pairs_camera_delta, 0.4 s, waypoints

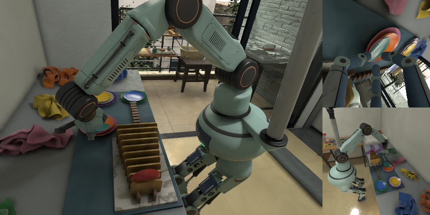R -246 66 720, -15 34 93, -5 -94 33, 24, tips 0 -20 147, 18 10 147, -18 10 147. Base. Camera 548, 9 -84 -53

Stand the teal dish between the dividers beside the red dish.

position x=-1 y=+16 z=+9 rotation rx=+2.3 ry=+0.1 rz=+0.3 grip=+1 thumb thumb_x=+0 thumb_y=+0 thumb_z=+0 index index_x=+1 index_y=+0 index_z=+0 middle middle_x=+0 middle_y=+0 middle_z=+0 | base forward=+0 left=+0 turn_left=+0.0
